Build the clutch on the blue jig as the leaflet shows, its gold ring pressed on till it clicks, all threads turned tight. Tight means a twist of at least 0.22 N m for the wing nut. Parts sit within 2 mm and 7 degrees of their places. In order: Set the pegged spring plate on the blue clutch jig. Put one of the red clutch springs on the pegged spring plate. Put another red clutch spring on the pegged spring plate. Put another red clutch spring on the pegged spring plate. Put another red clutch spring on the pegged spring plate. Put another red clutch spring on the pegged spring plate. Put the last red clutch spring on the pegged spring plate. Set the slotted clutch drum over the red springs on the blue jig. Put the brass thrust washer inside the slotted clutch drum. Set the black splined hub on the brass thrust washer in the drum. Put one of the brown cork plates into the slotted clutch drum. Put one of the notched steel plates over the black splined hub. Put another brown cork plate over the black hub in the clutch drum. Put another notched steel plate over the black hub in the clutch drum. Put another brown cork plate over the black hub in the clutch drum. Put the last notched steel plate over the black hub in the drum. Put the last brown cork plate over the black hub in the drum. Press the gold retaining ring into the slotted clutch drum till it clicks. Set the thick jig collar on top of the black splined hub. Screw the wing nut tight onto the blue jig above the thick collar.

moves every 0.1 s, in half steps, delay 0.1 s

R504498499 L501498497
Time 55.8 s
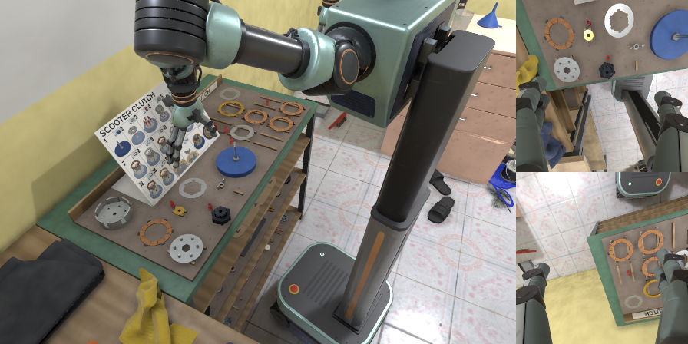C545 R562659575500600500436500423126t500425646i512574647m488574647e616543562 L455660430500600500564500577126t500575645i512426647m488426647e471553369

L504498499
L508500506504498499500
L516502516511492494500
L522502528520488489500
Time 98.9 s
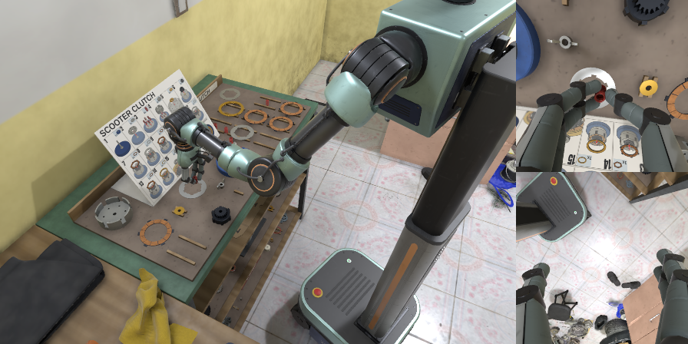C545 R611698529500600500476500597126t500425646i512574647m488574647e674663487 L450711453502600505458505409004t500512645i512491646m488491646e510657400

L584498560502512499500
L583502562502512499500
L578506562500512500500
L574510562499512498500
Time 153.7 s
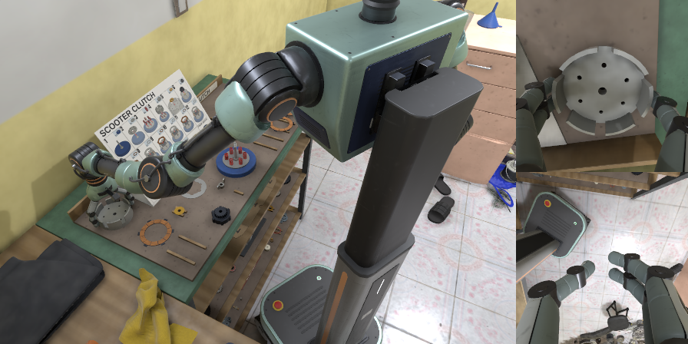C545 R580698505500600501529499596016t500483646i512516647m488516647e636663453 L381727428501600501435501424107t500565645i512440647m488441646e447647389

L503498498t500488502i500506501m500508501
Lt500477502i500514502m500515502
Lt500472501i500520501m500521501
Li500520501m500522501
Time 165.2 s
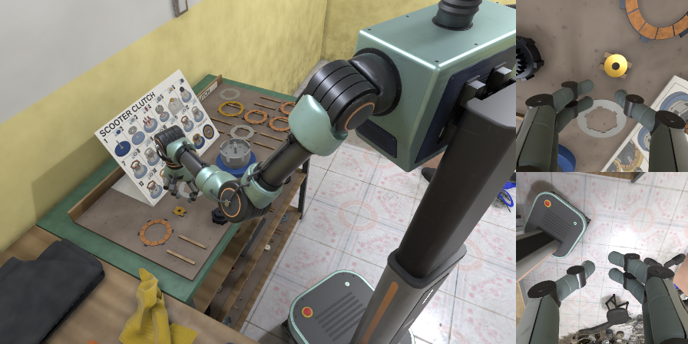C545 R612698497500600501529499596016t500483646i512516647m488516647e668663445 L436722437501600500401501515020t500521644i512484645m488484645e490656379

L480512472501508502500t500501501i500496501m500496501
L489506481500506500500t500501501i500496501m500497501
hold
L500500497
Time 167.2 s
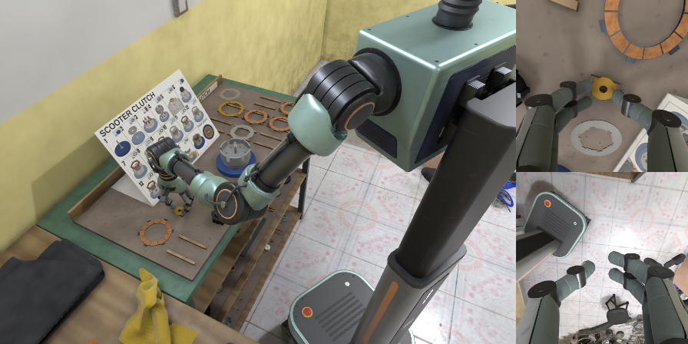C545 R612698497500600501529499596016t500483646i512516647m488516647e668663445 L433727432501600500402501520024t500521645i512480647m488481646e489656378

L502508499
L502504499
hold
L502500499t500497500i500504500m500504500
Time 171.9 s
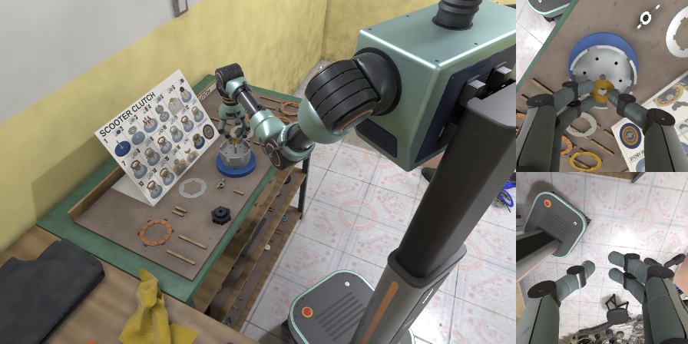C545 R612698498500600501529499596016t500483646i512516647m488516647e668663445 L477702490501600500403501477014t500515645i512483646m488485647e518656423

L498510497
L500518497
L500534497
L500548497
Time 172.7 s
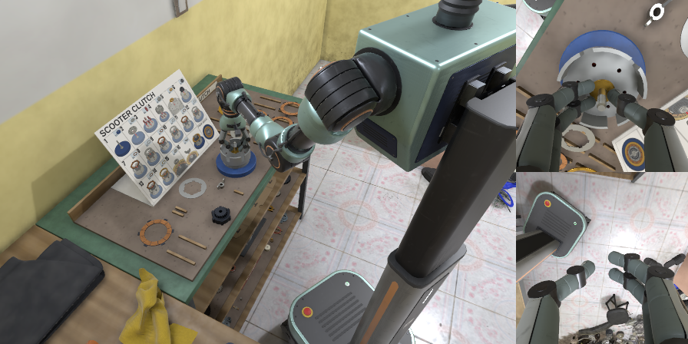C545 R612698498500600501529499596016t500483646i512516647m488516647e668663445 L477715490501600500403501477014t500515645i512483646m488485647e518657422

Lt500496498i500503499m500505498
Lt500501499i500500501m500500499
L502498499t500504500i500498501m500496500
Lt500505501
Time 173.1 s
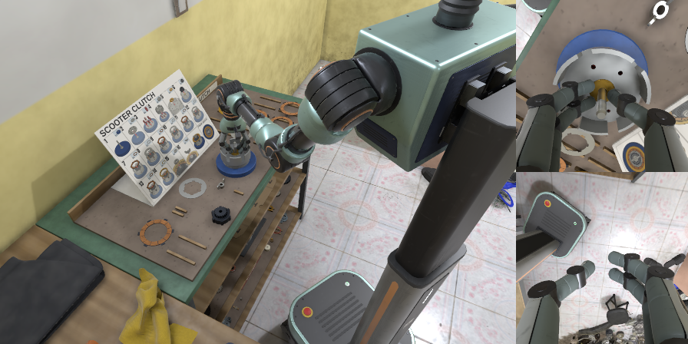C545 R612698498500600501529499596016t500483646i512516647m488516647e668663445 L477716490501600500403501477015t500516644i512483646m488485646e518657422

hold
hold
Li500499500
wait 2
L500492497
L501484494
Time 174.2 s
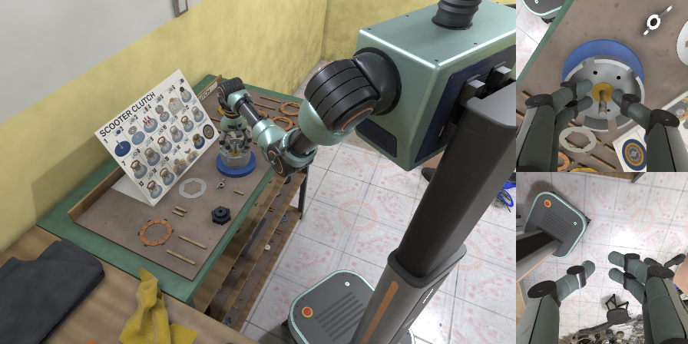C545 R612698498500600501529499596016t500483646i512516647m488516647e668663445 L479709484501600500403501477026t500522646i512479647m488479647e521661415

L492488401i500491500
L484502394499504498500
L480512395499504498500
L479520393500504500500
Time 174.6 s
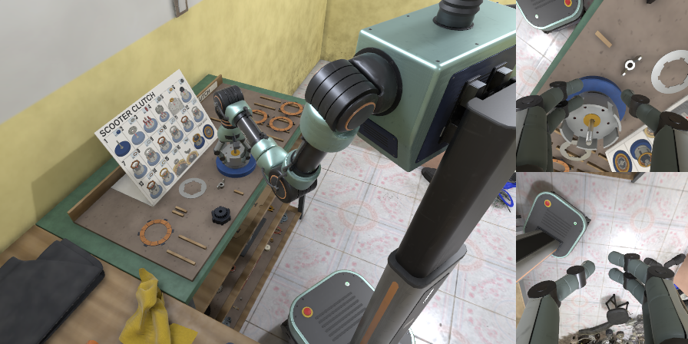C545 R613698497500600501529499596016t500483646i512516647m488516647e668663445 L477708465501600500402501480047t500533646i512469647m488469647e519666401

L478526398502504499500
L478530398
L477530404499502498500
L479528415500502500500
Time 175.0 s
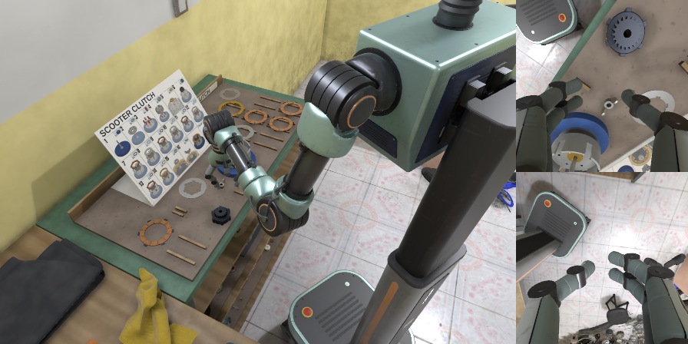C545 R612698497500600501529499596016t500483646i512516647m488516647e668663445 L471714440501600501402501483048t500533646i512468647m488468647e510665369

L484524435500502500500
L488518452
L496508476
hold
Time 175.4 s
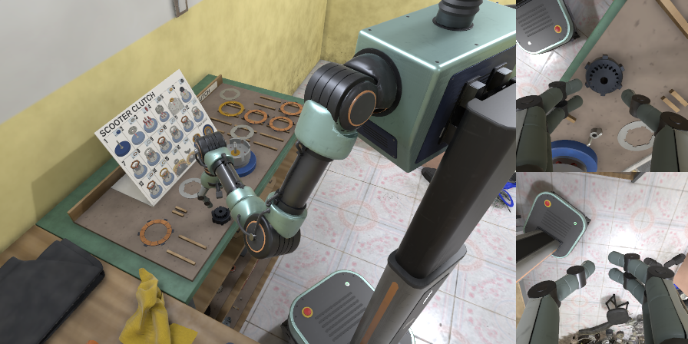C545 R612698497500600501529499596016t500483646i512516647m488516647e668663445 L467719427502600500401502484048t500533646i512468647m488468647e505661358

L502498499
hold
hold
L500502497
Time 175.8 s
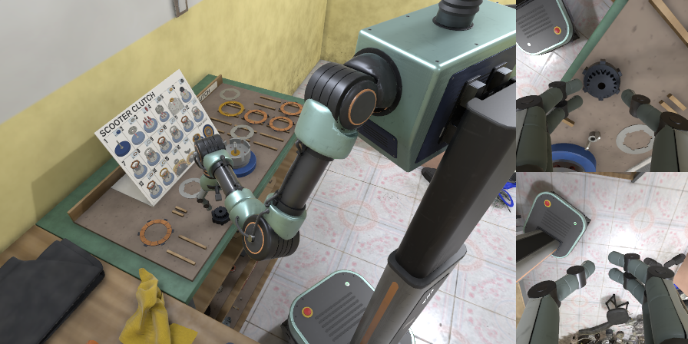C545 R612698498500600501529499596016t500483646i512516647m488516647e668663445 L467719427502600500401502484048t500533646i512468647m488468647e505661358

L500506497
L503510498
L503510498
L502518496
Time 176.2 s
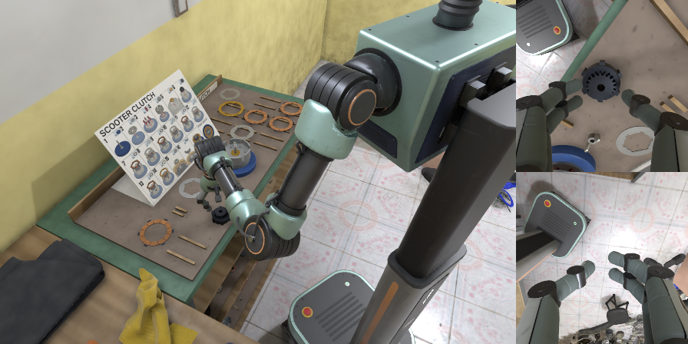C545 R612698497500600501529499596016t500483646i512516647m488516647e668663445 L467721427502600500401502484048t500533646i512468647m488468647e506661358

L502526496
L502520499
L502508499
hold
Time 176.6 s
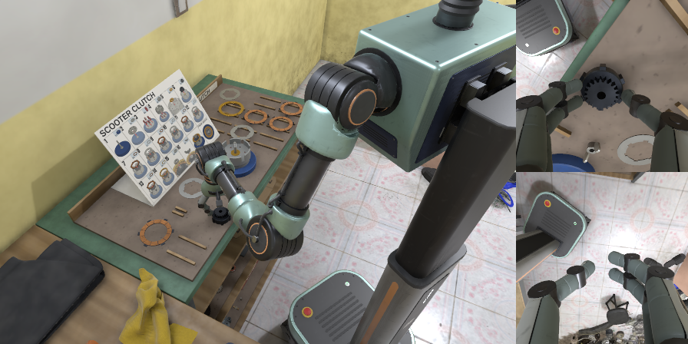C545 R612698497500600501529499596016t500483646i512516647m488516647e668663445 L468725427502600500401502484048t500533646i512468647m488468647e508662359

L502500499
Lt500495500i500504500m500504500
Li500505500m500505500
Lt500494500i500505500m500505500
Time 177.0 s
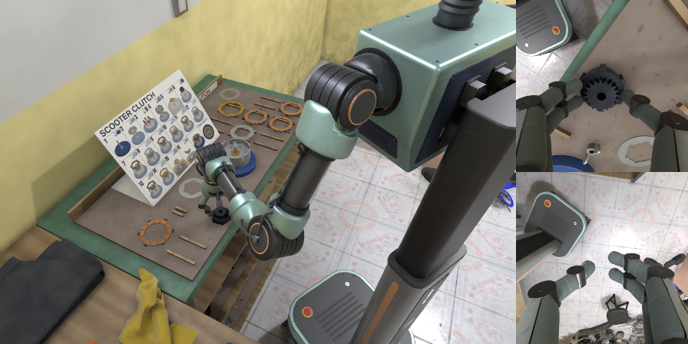C545 R612698497500600501529499596016t500483646i512516647m488516647e668663445 L468726427502600500401502484044t500531646i512470647m488470647e508662359

Lt500494500i500505500m500505500
Lt500499500i500501500m500501500
Lt500493498i500505499m500504499
hold
Lt500492498i500506499m500506499
Lt500493498
hold
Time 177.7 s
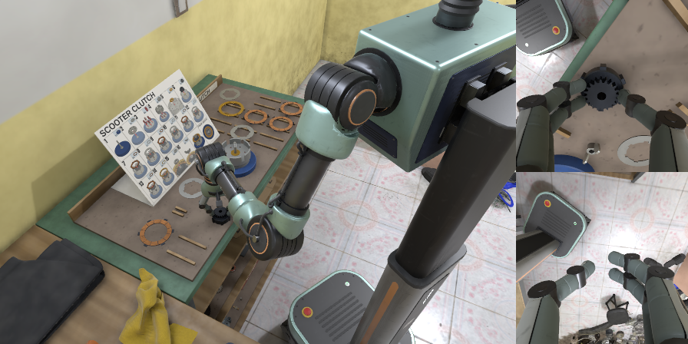C545 R612698497500600501529499596016t500483646i512516647m488516647e668663445 L467725427502600500401502484037t500527646i512473647m488473647e508662359

Lm500505499
hold
Lt500491498m500505499
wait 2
L502492499
L503484500
L504464512501498502500t500491498i500507499m500506499
L504444524501496502500t500491497i500508498m500507498
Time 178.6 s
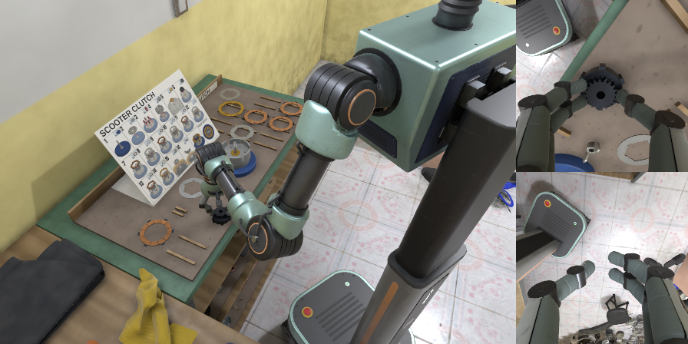C545 R612698497500600501529499596016t500483646i512516647m488516647e668663445 L467724427502600500401502484033t500525645i512475647m488475646e507662359

L508440536500494500500t500494499i500506499m500505499
L511446546500492500500t500495499i500505499m500505499
L507458544500490500500t500500502i500502501m500502501
L503478522t500500502i500502501
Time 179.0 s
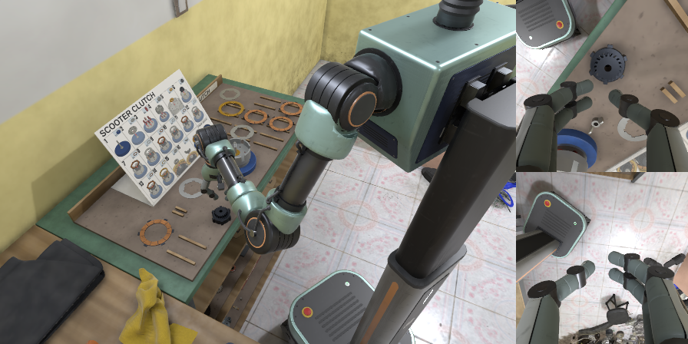C545 R612698497500600501529499596016t500483646i512516647m488516647e668663445 L469711436501600501402501478016t500515643i512483645m488482645e507664368

L502494503t500499502i500502501m500502502
Lt500497501i500504501m500503501
L500498497t500496500i500504500m500504500
Lt500495500i500505500m500505500
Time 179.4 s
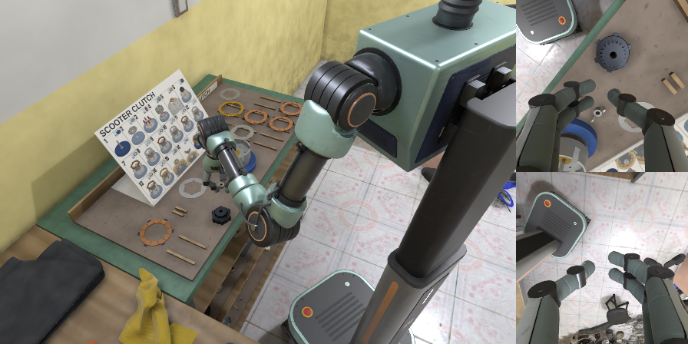C545 R612698497500600501529499596016t500483646i512516647m488516647e668663445 L469710437502600501403502477013t500514646i512485647m488484647e507664369

Lt500495500i500505500m500505500
Lt500495500i500505500m500505500
Lt500495500i500505500m500505500
L503494498t500496500i500505500m500505500
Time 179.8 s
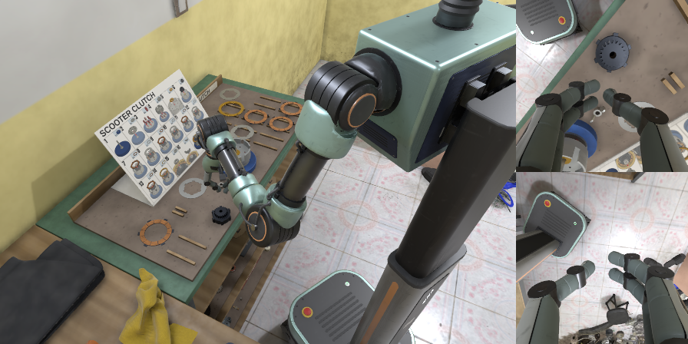C545 R612698498500600501529499596016t500483646i512516647m488516647e668663445 L469710438502600501403502477001t500509646i512491647m488489647e507664369

L502488496i500504500m500505500
L499496488500502500500t500496498i500503498m500503498
L498514477500504500500t500489494i500509496m500508496
L499528467500508500500t500493496i500504497m500504497
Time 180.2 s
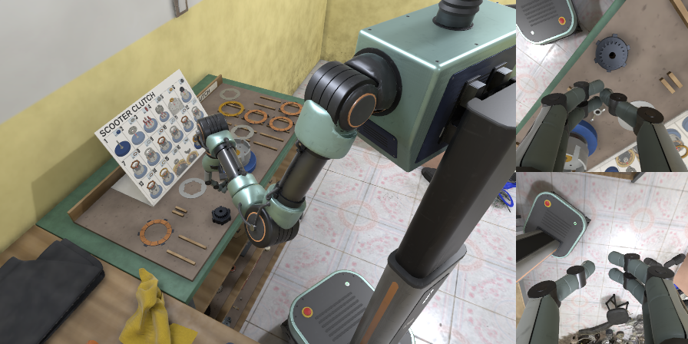C545 R612698498500600501529499596016t500483646i512516647m488516647e668663445 L469710436501600501402502478000t500505645i512495646m488494646e506663366

L498536462500510500500t500510501i500490501m500490501
L498536462500508500500t500526502i500476501m500477502
L498530470500506500500t500529501i500474501m500474501
L499518481500504500500t500521500
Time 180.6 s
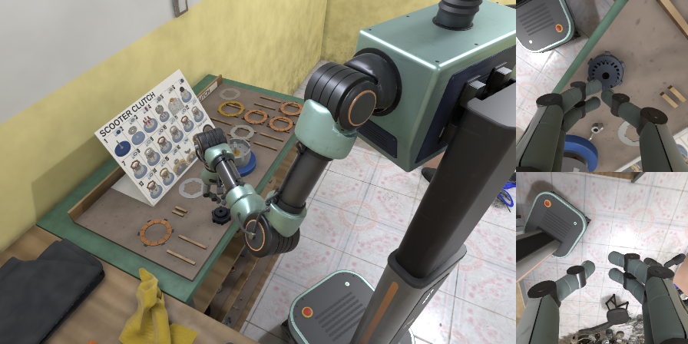C545 R612698497500600501529499596016t500483646i512516647m488516647e668663445 L468717428502600500401502484019t500519646i512482647m488482647e506661358

Li500490500
Lt500503500m500496500
hold
hold
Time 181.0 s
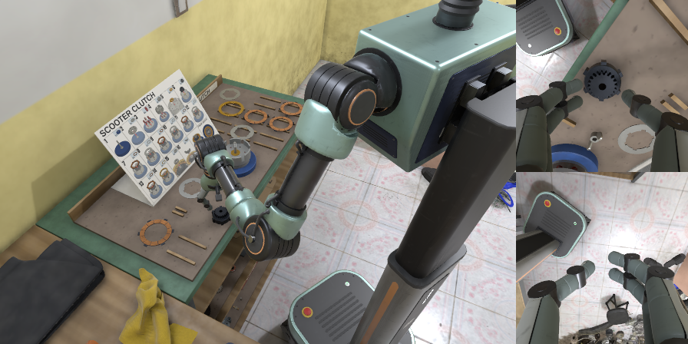C545 R612698497500600501529499596016t500483646i512516647m488516647e668663445 L468719427502600500401502485048t500533645i512468647m488468646e506661358

hold
hold
L503498500
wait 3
L500502497
L502506496500502500500
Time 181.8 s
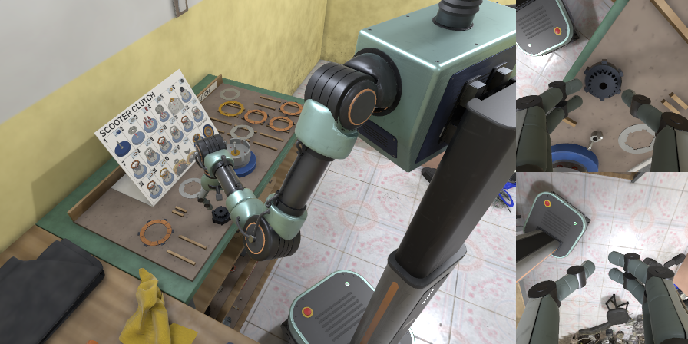C545 R612698498500600501529499596016t500483646i512516647m488516647e668663445 L468719427502600500401502485048t500533645i512468647m488468646e506661358

L502510496
L502510499
L502518499
L502526499
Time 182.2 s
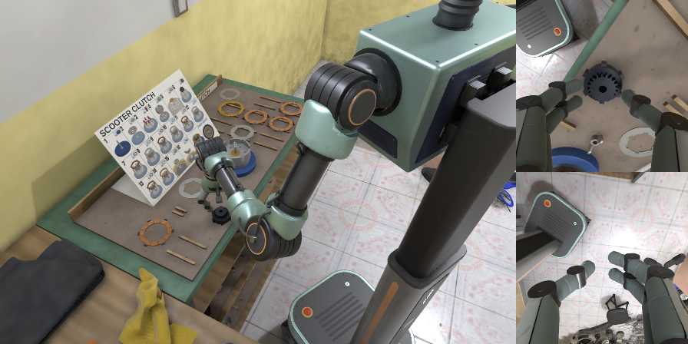C545 R612698497500600501529499596016t500483646i512516647m488516647e668663445 L468721427502600500401502486048t500533645i512468647m488468646e507661358

L502520499
L502508499
hold
hold
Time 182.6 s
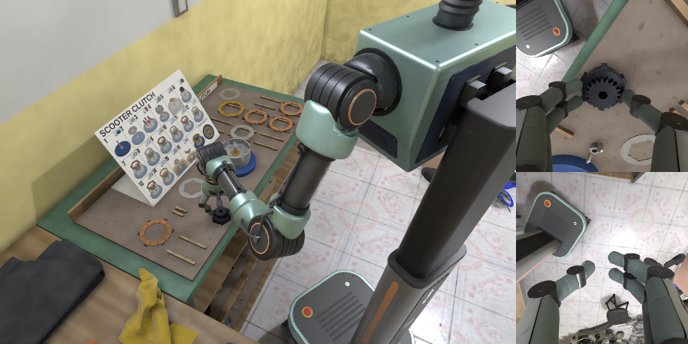C545 R612698498500600501529499596016t500483646i512516647m488516647e668663445 L468725427502600500401502486048t500533645i512468647m488468646e508662359

Lt500496500i500504500m500504500
Lt500495500i500505500m500505500
Lt500495500i500505500
Lt500499500i500505500m500505500
Lt500501500i500505500m500505500
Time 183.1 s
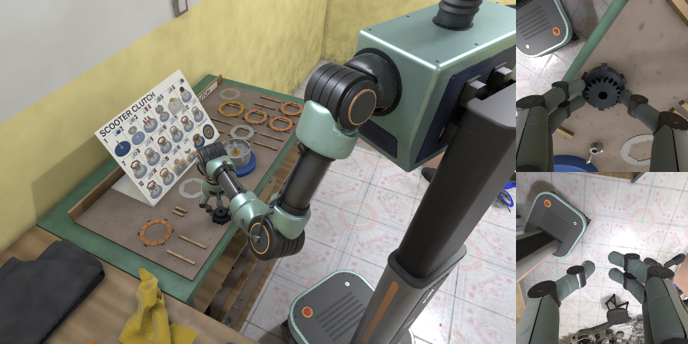C545 R612698497500600501529499596016t500483646i512516647m488516647e668663445 L468725427502600500401502486041t500530645i512472647m488472646e508662359

Lt500501500i500505500
Li500500499m500505500
Lm500505500
Li500501500m500499500
Lt500492498i500507499m500505498
Lt500485496i500512498m500510497
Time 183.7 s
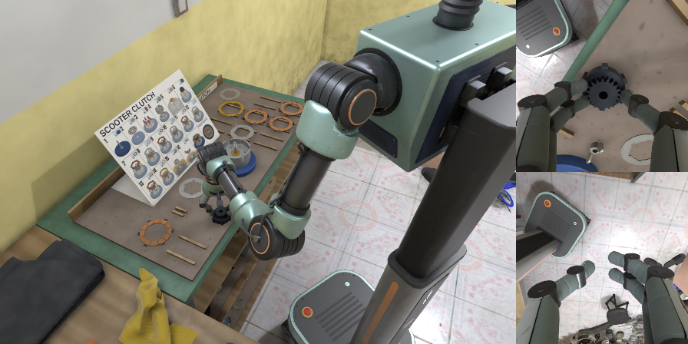C545 R612698498500600501529499596016t500483646i512516647m488516647e668663445 L468725427502600500401502486037t500530645i512476646m488477646e508662359

Lt500481494i500515496m500514496
Lt500486496i500511497m500511497
Lt500485496i500512497m500511497
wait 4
L500494497
L500484500
L502460513501498502500t500484495i500513496m500513496
L505438528501494502500t500482494i500515495m500514495
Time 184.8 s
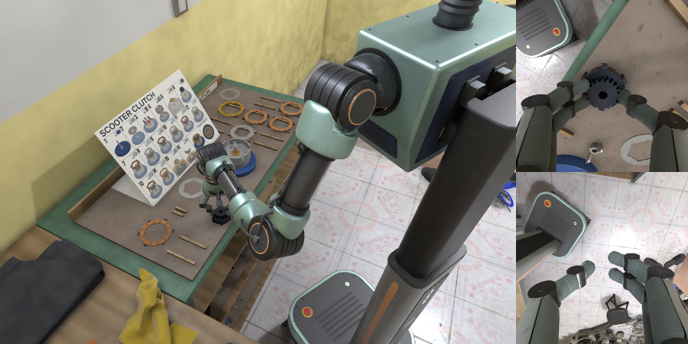C545 R612698497500600501529499596016t500483646i512516647m488516647e668663445 L468724427502600500401502486034t500528645i512477647m488478646e507662359

L509432545500490500500t500480493i500516494m500516494
L512436555500488500500t500479493i500517494
L513442567500488500500
L513448574500486500500
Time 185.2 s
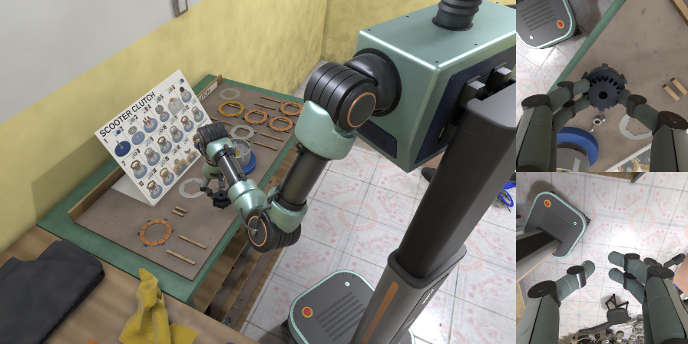C545 R612698497500600501529499596016t500483646i512516647m488516647e668663445 L470711438501600501402502478033t500528645i512478646m488478646e508665372

L513454581500484500500
L513460584500482500500
L514466586500482500500
L515468587500482500500
